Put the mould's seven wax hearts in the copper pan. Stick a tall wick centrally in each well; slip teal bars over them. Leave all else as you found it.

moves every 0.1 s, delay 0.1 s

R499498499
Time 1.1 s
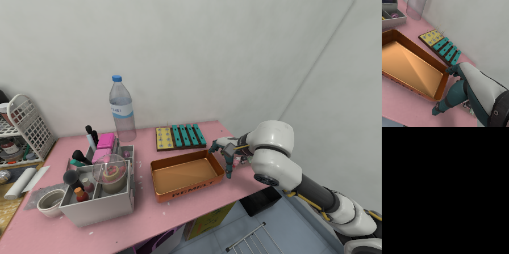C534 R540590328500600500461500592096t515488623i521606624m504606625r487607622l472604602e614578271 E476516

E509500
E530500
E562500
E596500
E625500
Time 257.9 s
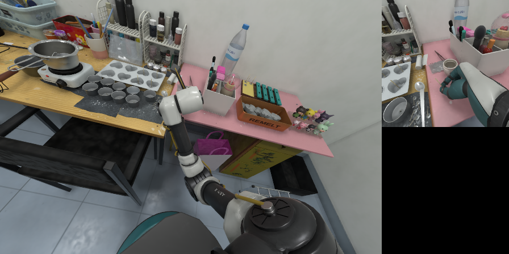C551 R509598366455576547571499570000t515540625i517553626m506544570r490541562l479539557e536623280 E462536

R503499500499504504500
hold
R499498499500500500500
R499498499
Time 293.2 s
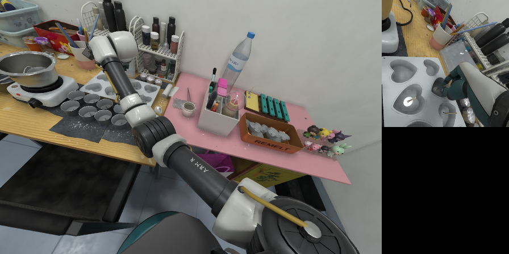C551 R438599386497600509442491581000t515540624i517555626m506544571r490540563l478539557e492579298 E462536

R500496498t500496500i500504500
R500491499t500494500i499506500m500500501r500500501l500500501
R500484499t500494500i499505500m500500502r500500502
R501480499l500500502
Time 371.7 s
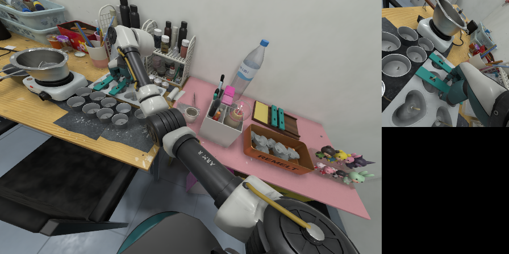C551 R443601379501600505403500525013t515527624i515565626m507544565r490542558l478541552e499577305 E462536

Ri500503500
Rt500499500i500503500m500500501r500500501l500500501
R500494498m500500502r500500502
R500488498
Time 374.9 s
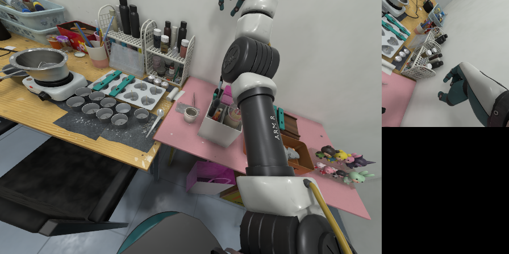C551 R539519402511593534414492550016t515525624i515569626m506543574r490540566l479539559e541529322 E462536

hold
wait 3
R498499498
hold
R499498497
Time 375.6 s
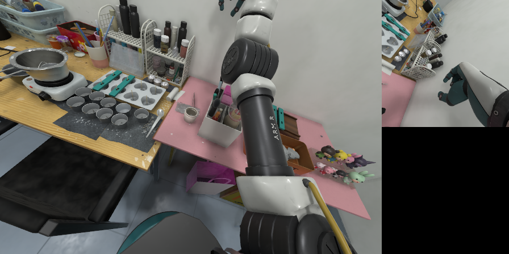C551 R538520402511593534414492550016t515525624i515569626m506543574r490540566l479539559e541530322 E462536

hold
hold
B500500498
B499498488
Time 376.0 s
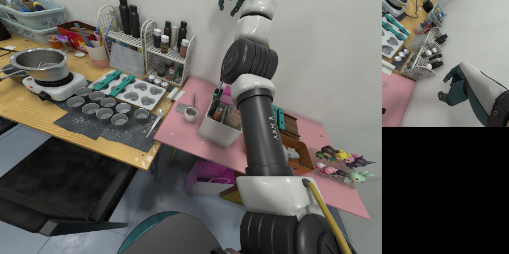C551 R538519401511593534414492550016t515525624i515569626m506543574r490540566l479539559e541530322 E462536

B496495471
B494493454
R504498498 B493491442
B492490437
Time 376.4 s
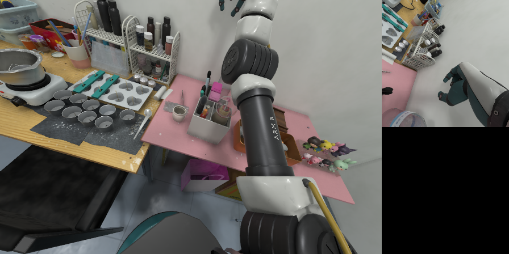C551 R539519401511593534414492550016t515525624i515569626m506543574r490540566l479539559e538530322 E462536

B493491441
B494493451
B496495466
hold
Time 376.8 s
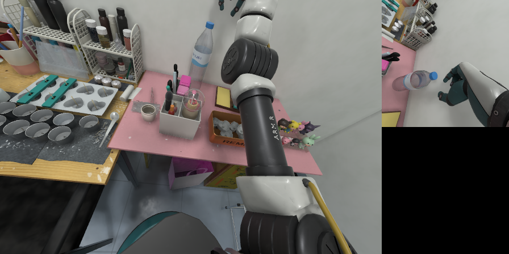C551 R538519402511593534414492550016t515525624i515569626m506543574r490540566l479539559e538530322 E462536

hold
hold
hold
hold
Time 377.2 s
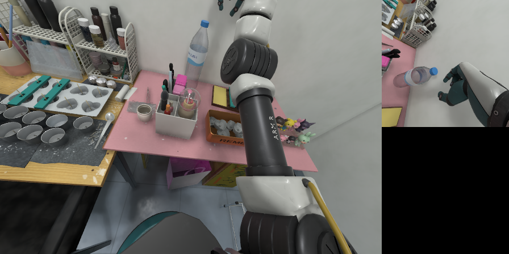C551 R538519402511593534414492550016t515525624i515569626m506543574r490540566l479539559e541530322 E462536

hold
hold
hold
R508503498500499500500
R518510498499498501500
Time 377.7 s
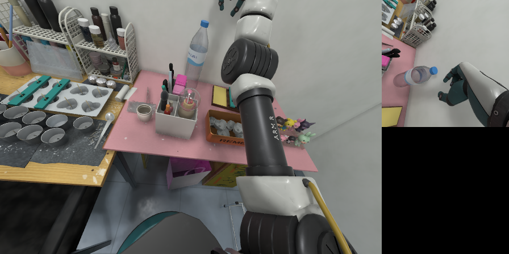C551 R538519402511593534414492550016t515525624i515569626m506543574r490540566l479539559e541530322 E462536

R532521498498497502500
R539529497498495502500
R542535495497494502500
R540538493497494502500
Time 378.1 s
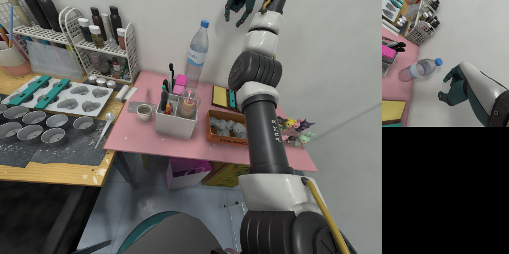C551 R549527401508594532412492546016t515525624i515569626m506543574r490540566l479539559e550537323 E462536

R537542492496494501500
R535544490495493501500
R532545489494492500500
R531545488494493500500
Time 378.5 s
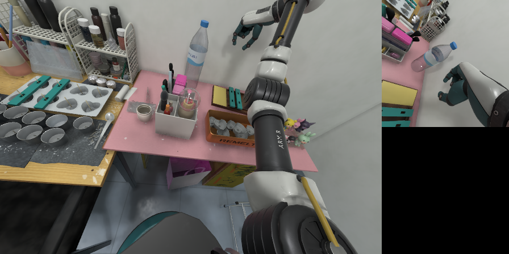C551 R564545399504596528408492539016t515525624i515569626m506543574r490540566l479539559e567549321 E462536

R529546488494493500500
R529545487494492500500
R530546486493491499500
R530545485493492499500
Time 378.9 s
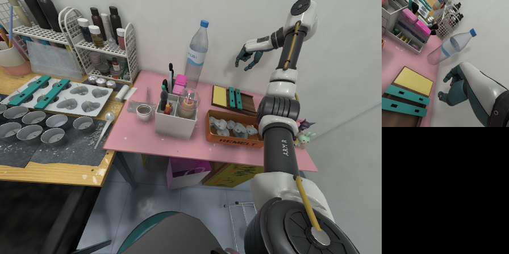C551 R577564395502598520404496529016t515525624i515569626m506543574r490540566l479539559e580557316 E462536

R526545486493493499500
R523544487494494499500
R515539490496496499500
R508530493498498499500
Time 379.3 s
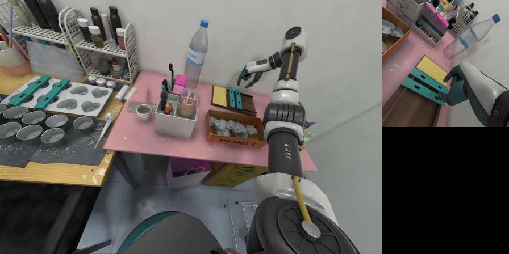C551 R588583390501599511402499519016t515525624i515569626m506543574r490540566l479539559e585559313 E462536

R503516495
hold
hold
hold
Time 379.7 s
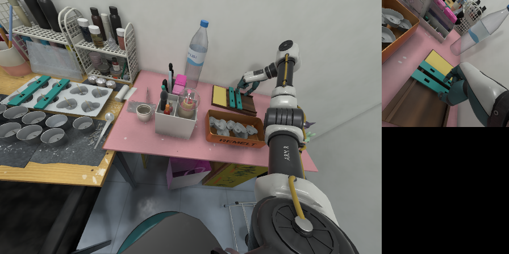C551 R590591389502600509401500517016t515525624i515569626m506543574r490540566l479539559e587561312 E462536

hold
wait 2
R498499496
hold
hold
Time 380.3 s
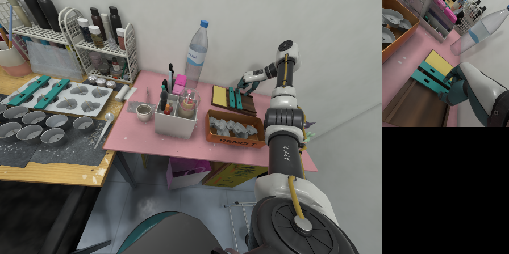C551 R590591389502600509401500517016t515525624i515569626m506543574r490540566l479539559e587561311 E462536

hold
R500506496500499500500
R501514495
R501517495
R501513496
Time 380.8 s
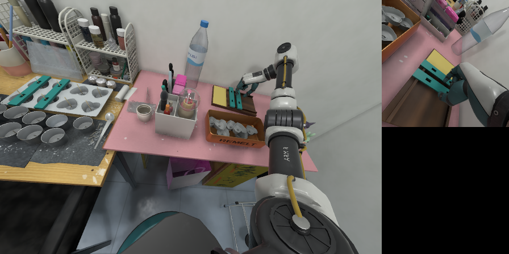C551 R590594388502600508401500516016t515525624i515569626m506543574r490540566l479539559e588562311 E462536

R500506497
hold
hold
hold
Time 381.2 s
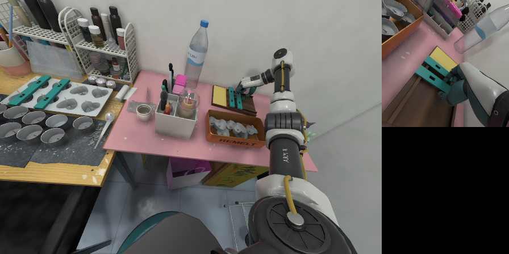C551 R591598388502600508401500516016t515525624i515569626m506543574r490540566l479539559e589564310 E462536

Rt500504500i500495500
R499499496
Rt500504500i500494500
R499499497t500501500i500497499
Rt500505499i500493498m500500499r500500499l500500499
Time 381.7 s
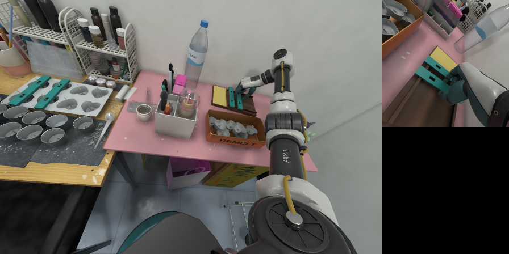C551 R591599388502600508401500516012t515527624i515566626m506543574r490540566l479539559e589564309 E462536

Rt501507498i501492497m501500497r500500497l500500497
Rt501508498i501493498l501500497
Rm500500497r500500497
Rm500500497r500500497l501501498
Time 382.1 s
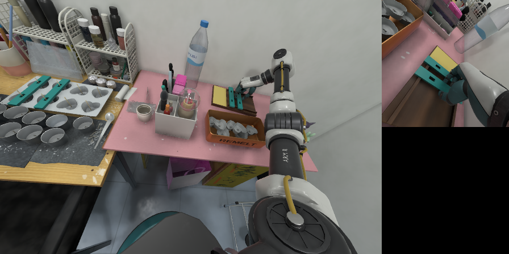C551 R591599388502600508401500516011t515528624i515564625m507543571r490540563l479539557e589564310 E462536

Rm500500497l500500498
Rm500500497r500500497l500500498
hold
Rm500500497r500501498l500501498
R499497496
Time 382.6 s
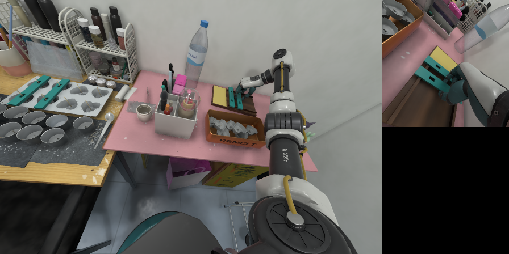C551 R591599388502600508401500516011t515528624i515564625m507543567r490540559l479539554e589564310 E462536

R499491496
R499484497501500501500m500501499r499501499l500501499
R497474497
R493466497501501502500
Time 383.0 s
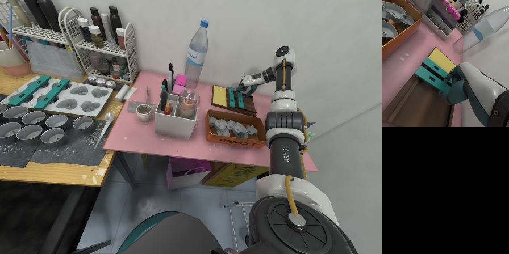C551 R591595388501600509401499516011t515528624i515564625m507544565r490541558l478541552e589563310 E462536

R486455497502502504500
R480449497503503506500
R475446497503504507500
R471447498503504508500
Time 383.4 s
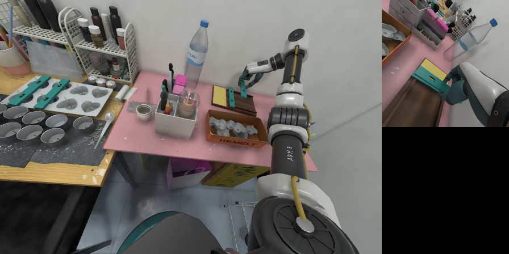C551 R585577389495599512402493519012t515528624i515564625m507544564r490541558l478541552e588559311 E462536

R467449499503504509500
R465451499504504509500
R463452499504504508500
R461454498503503508500
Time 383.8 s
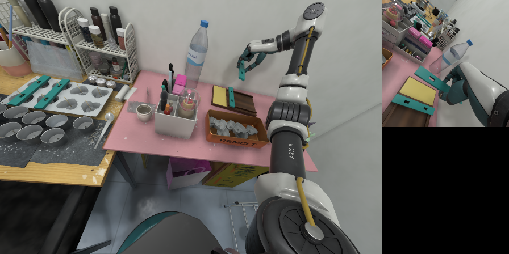C551 R571557389485597517405481524012t515528624i515564625m507544564r490541558l478541552e586556312 E462536

R459455498503502508500
R458457498503502508500
R457458498502502507500
R455460498502501507500
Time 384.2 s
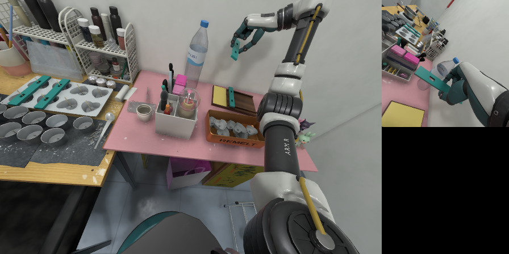C551 R554540389475595521408470527012t515528624i515564625m507544564r490541558l478541552e579554317 E462536

R453462497501500506500
R452465496501499505500
R449467495500497504500
R448470495500496503500
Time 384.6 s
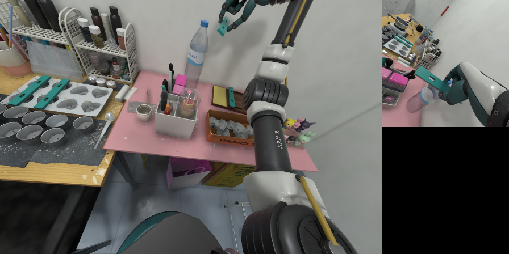C551 R535525389468592522411463526012t515528624i515564625m507544564r490541558l478541552e565549322 E462536

R446473494499496501500
R444476493499496501500
R443480491499495500500
R443484490499494499500
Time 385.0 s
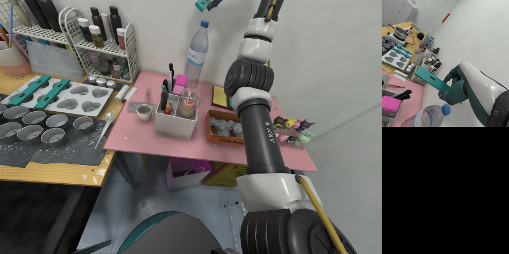C551 R513516387465592519410461521012t515528624i515564625m507544564r490541558l478541552e547540324 E462536

R442489489498494498500
R441493487498494497500
R441498486498494496500
R442502484499494496500
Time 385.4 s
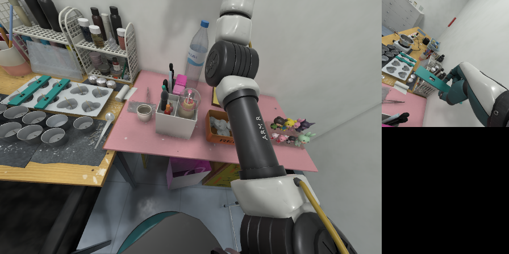C551 R490512383467593513407465514012t515528624i515564625m507544564r490541558l478541552e531533321 E462536

R443507483499495496500
R444511482499495495500
R444515480499496494500
R446518479500496494500
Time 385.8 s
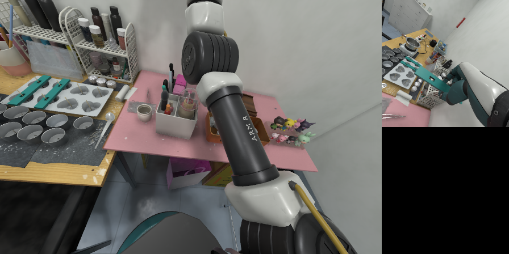C551 R467516377472596508404472508012t515528624i515564625m507544564r490541558l478541552e517530317 E462536

R448523478500497494500
R451525478500497495500
R452527478500498495500
R454530478500498494500
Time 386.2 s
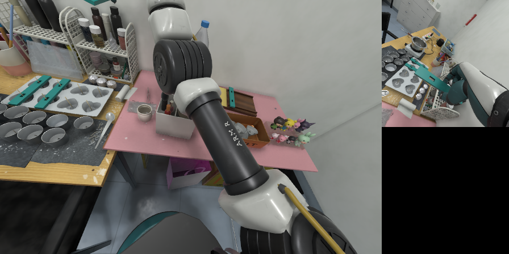C551 R446526369480598507402479504012t515528624i515564625m507544564r490541558l478541552e503534312 E462536

R455533477501498494500
R457536477501498494500
R460539478501499494500
R462541479501499494500
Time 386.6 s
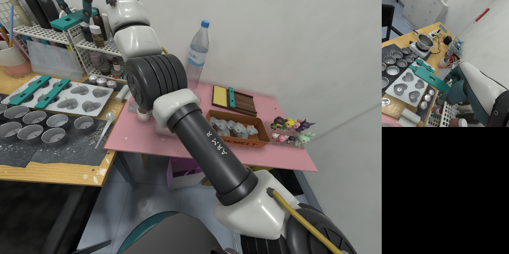C551 R429541361488599507401488501012t515528624i515564625m507544564r490541558l478541552e492540305 E462536

R465544480501499495500
R468546481501499495500
R472549484501500496500
R476550485501500497500
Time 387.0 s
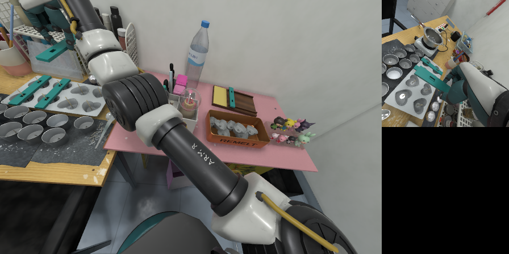C551 R415559354496600508400496500012t515528624i515564625m507544564r490541558l478541552e484548298 E462536

R481553488501500497500
R485554490
R491549493501500499500
R495540495
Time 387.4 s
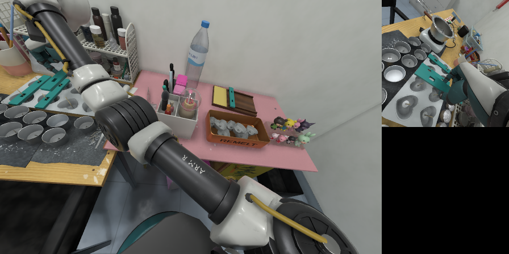C551 R408582350499600509400499500012t515528624i515564625m507544564r490541558l478541552e480559292 E462536

R499521498
R500508498
hold
hold
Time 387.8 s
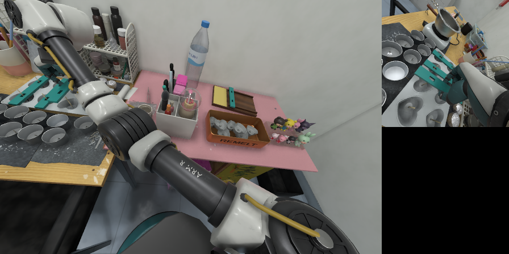C551 R407590349499600509400499500012t515528624i515564625m507544564r490541558l478541552e480566290 E462536

R500498498500500499500
hold
R501499500
R501503502499500499500
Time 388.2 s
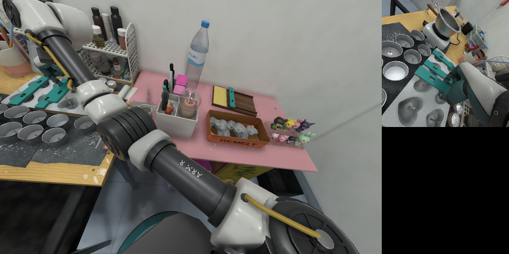C551 R407590349500600509400500500012t515528624i515564625m507544564r490541558l478541552e480566290 E462536

R501507502
R501510500499500500500
R501514499
R500516499
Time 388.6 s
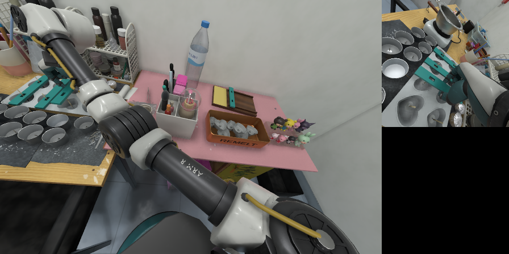C551 R407594350501600507400501500012t515528624i515564625m507544564r490541558l478541552e480565291 E462536

R500516498
R500514497
R500508498
R501502498
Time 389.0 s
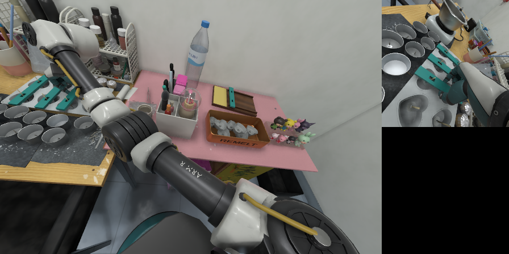C551 R407601350500600507400501500012t515528624i515564625m507544564r490541558l478541552e481569290 E462536

hold
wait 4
R501498499
R502498500
hold
